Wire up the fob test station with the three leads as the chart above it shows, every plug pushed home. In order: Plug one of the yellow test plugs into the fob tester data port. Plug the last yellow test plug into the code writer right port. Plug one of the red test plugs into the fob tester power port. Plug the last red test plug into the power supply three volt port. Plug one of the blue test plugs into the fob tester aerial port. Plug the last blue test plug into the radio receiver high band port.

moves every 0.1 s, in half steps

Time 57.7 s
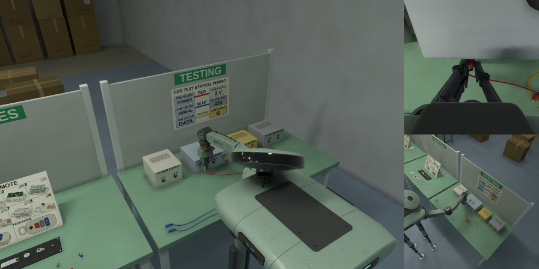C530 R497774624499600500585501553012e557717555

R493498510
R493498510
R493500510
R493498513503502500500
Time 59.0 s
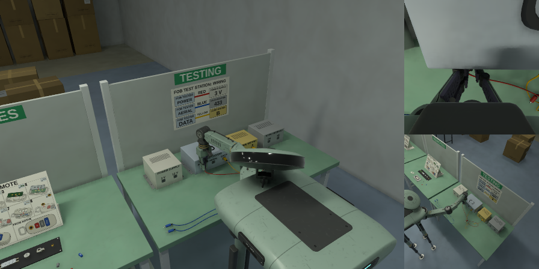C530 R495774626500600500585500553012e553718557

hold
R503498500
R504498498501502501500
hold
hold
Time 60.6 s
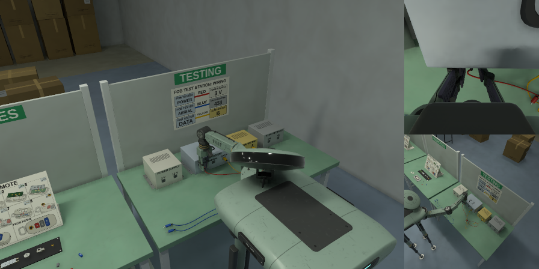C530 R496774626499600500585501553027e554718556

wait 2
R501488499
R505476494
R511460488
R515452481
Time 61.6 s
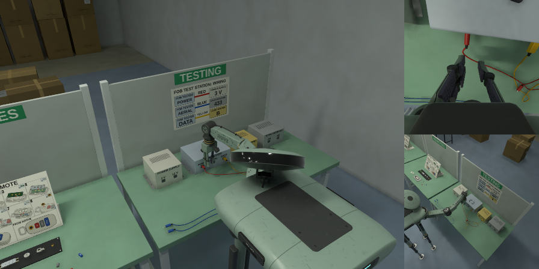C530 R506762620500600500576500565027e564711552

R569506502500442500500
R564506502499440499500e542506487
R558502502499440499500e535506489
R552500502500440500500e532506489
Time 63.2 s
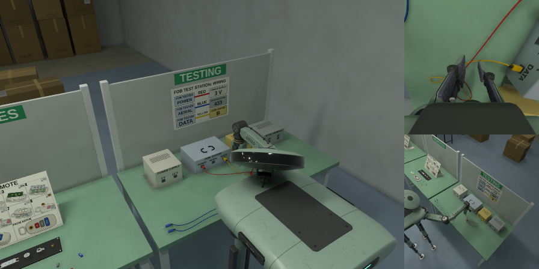C530 R550763621500600499425500567027e590718542

R558506502501438499500e524508486
R559508501499440499500
R559512501499446499500
R557514501500454500500
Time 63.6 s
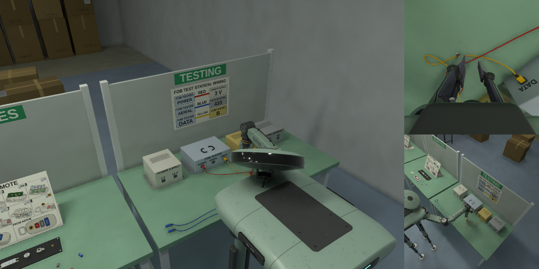C530 R562765621501600499405501530027e595721540

R548516501500464500500
R540514501500474500500
R524512501500482500500
R514506499500490500500
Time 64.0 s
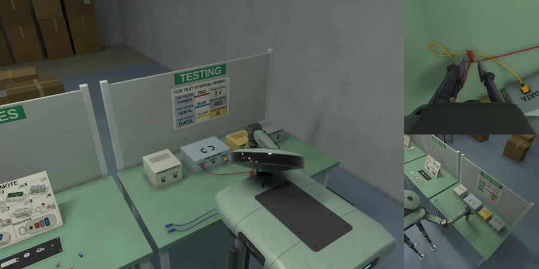C530 R570767622500600500400500510027e598723538

R506502500
R503500500501498499500
hold
R500500500500500500500
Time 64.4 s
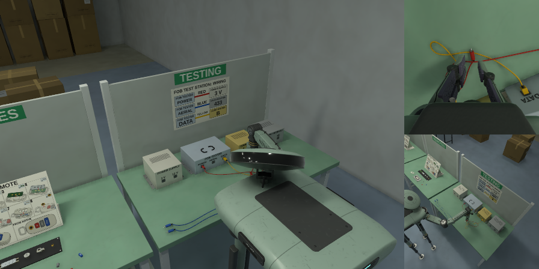C530 R571768621501600500400501507027e599724537

hold
hold
R501510499497494500494e497498503
R501520496494490500500
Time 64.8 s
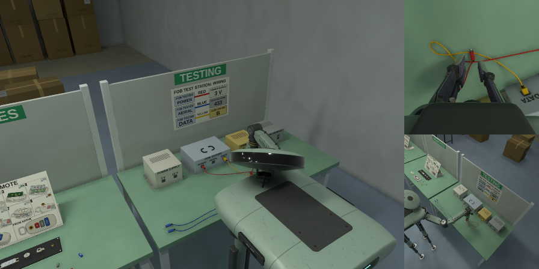C530 R571768621500600499400500506027e599724538

R500532494490484499500
R498538493489480500500
R500542494489480500500
R500540494489482500500
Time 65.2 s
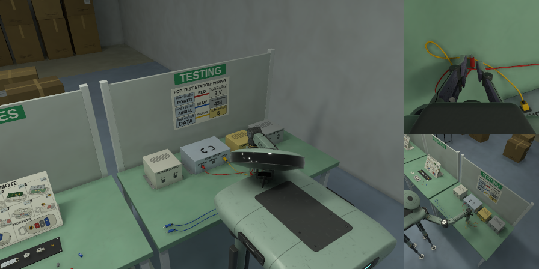C530 R571776620501600492400500493021e597727540

R500538497493488499500
R500538500497494500500e499512504
R499530501
R500518500
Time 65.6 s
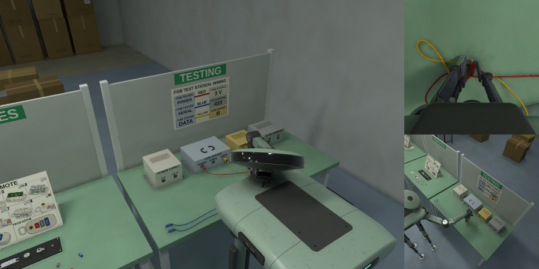C530 R571783620501599488401500487021e596730541

R500510506
R499506510
R496502516
R496500519
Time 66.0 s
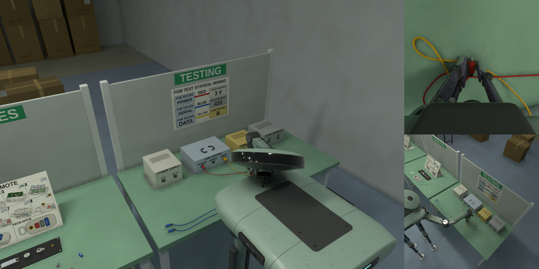C530 R571785622501599489401500488021e595731542

R499500518
R499502516
R499500510
R499500504
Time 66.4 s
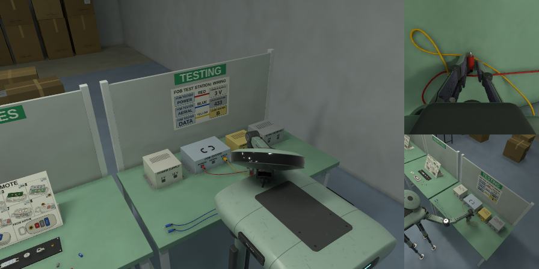C530 R571785625501599488401500488021e592732545

hold
R499500501
hold
hold
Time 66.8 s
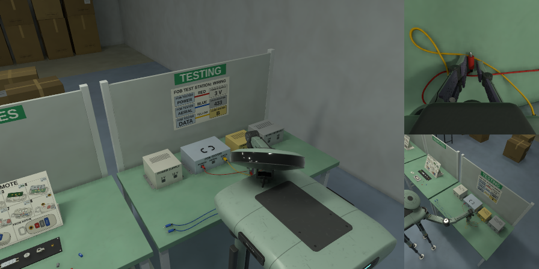C530 R570785625501599489401500488021e591732545

hold
R502500504
R500500508
hold
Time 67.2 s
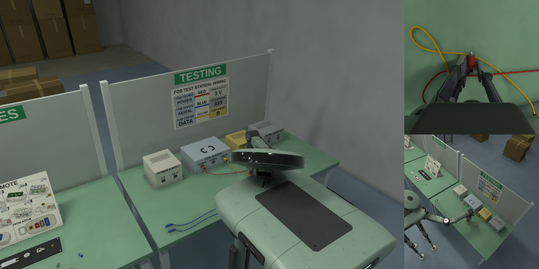C530 R571785626501599489401500488021e590732545

R500500503
hold
hold
hold
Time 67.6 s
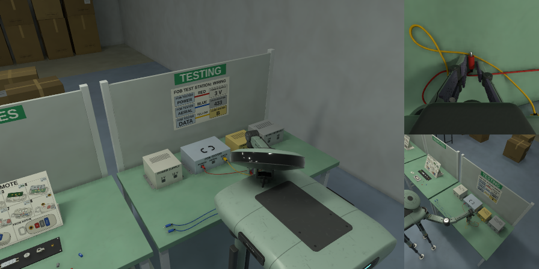C530 R571785626501599489401500488021e590732546

R501498499
R501494499
R500494503
R499498510
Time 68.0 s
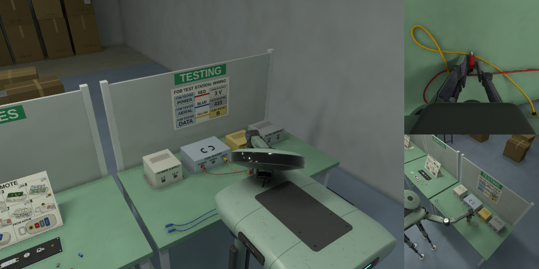C530 R571784626501599489401500488021e590731546

R499504510
R499506504
R500504500
hold
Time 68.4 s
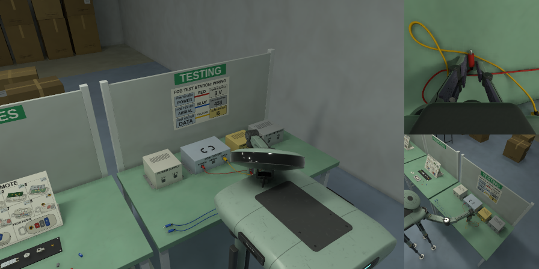C530 R571784628501599489401500488021e589732547

R500502500
hold
hold
R500504500504500501500
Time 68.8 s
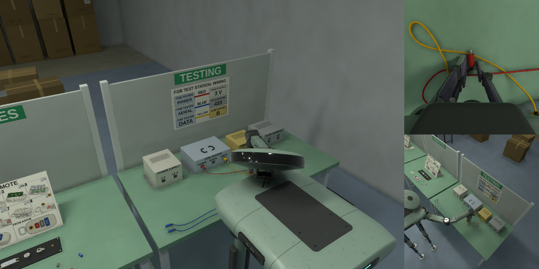C530 R571784628501599489401500488021e589732546

R501506499507500501500
R501504499507500501500
hold
hold
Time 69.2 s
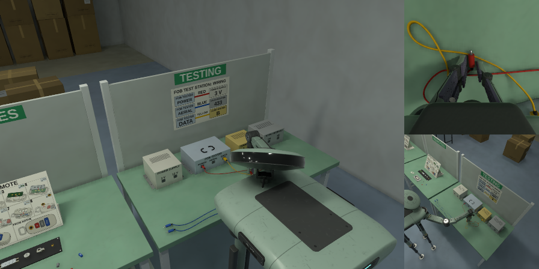C530 R571785627501600493401500488021e592732544

R499504499500500500479
hold
hold
hold
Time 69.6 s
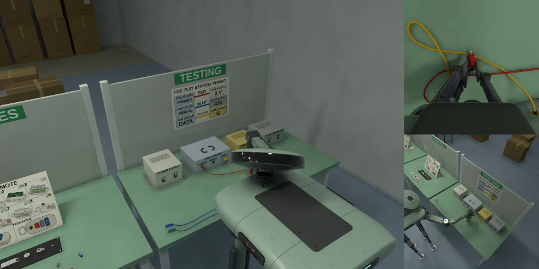C530 R571785627501600494401500488014e592732544

hold
hold
hold
hold
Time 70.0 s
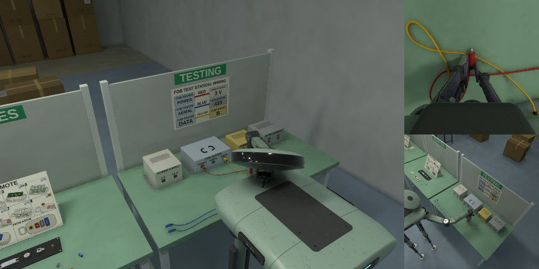C530 R571785627501600493401500488012e592732544

R500492500
R500480500
R493462499500502500500
R483450495500506500500e492468500
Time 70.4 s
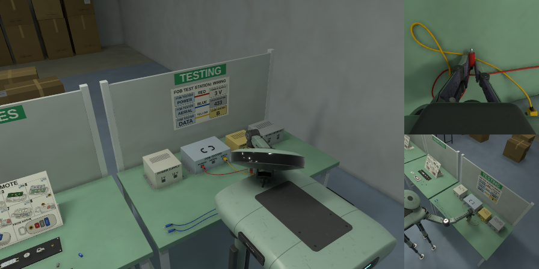C530 R570781627501600493401500488012e592731544

R458448483499518499500
R434448474500528497500
R414452466500538497500
R404454460499548499500e490470499
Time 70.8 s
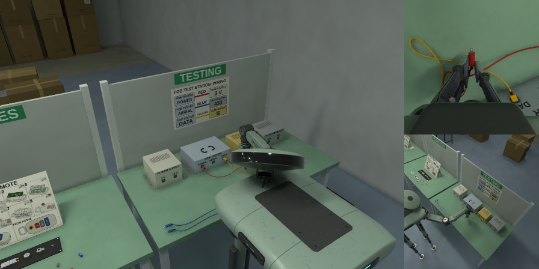C530 R558771623501600493400502506012e591724544

R399464459500554500500e487470502
R404474463501556499500e485474502
R408486464500558497500
R411488464500560497500
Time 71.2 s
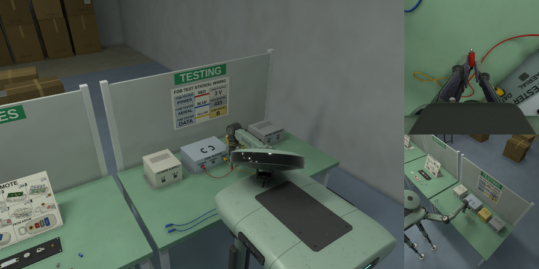C530 R538765614501600494411503545012e587719544

R417494466499558499500e479486508
R418496468501560499500e476482508
R422498469501560499500e475484509
R422498469500560497500e471482508
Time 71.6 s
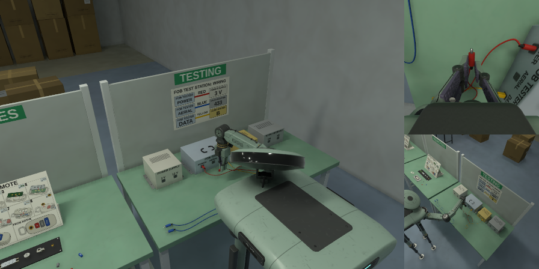C530 R521764608500600495437504578012e583716546

R422498469500560497500e466482510
R422498469500558497500e468484508
R422500469501560499500e464482510
R424500470501560499500e462480509
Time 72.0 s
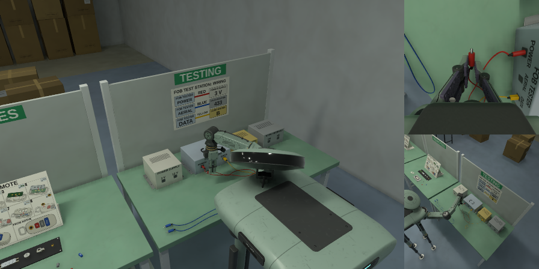C530 R505763601500600495475505597012e575712548

R424500468500558497500e455480510
R421500468500560497500e454494514
R422500469501560499500e455508519
R420502469501558499500
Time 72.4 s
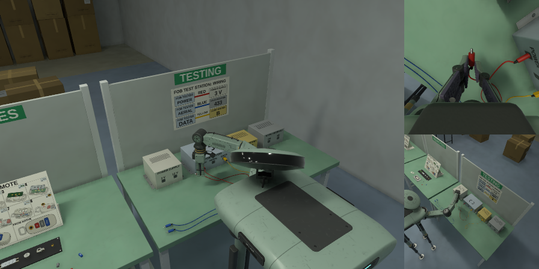C530 R489764595500600496517504598012e566710551

R418502468501558496500
R412504465501558496500e435500514
R407508463501560499500e430512517
R405512461501558499500e428510513
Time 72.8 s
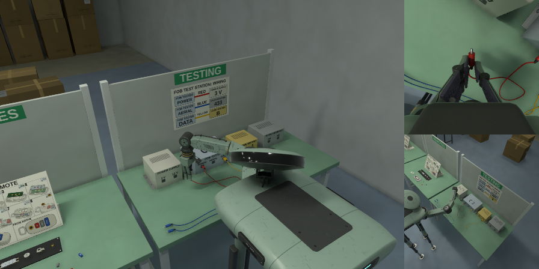C530 R471764588501600496555502583012e553711554

R397514459501556499500e415500506
R395516460501552499500e412498501
R403522467501544499500e416506499
R421524482501532499500e428510498
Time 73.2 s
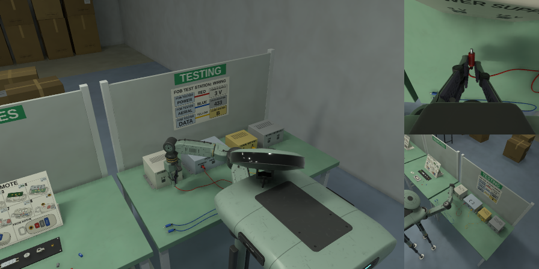C530 R450768580502600496582501558012e535712555

R448528503501518501500e450516500
R468530520e468520503
R482524522
R492514514500500500500
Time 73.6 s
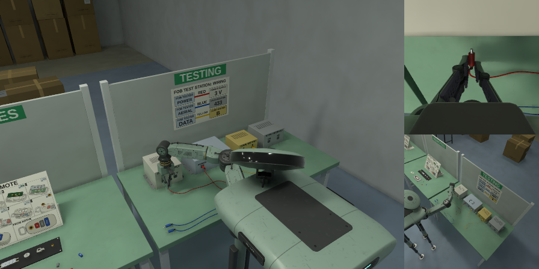C530 R442774582501600496586501551012e526715555

R497506506
hold
hold
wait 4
R499500501
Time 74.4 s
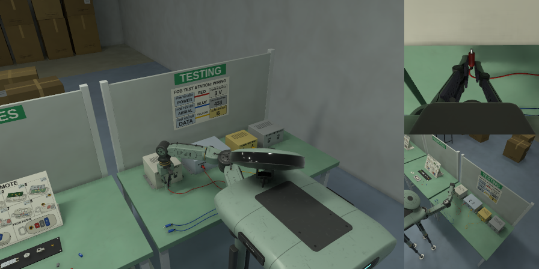C530 R441774583501600497586500551012e526716555

R496500507
R495500512
R495500512501498499500
R493498510
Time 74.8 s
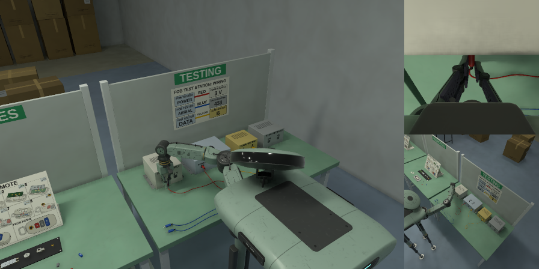C530 R440774584502600497586500551012e524716555

R493498510
R495500512
R493500510
R493500510
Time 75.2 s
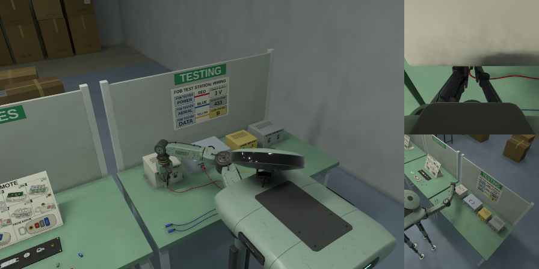C530 R439774587502600497586500552012e521717555

R495500509
R495500509
R493500510
R492500512
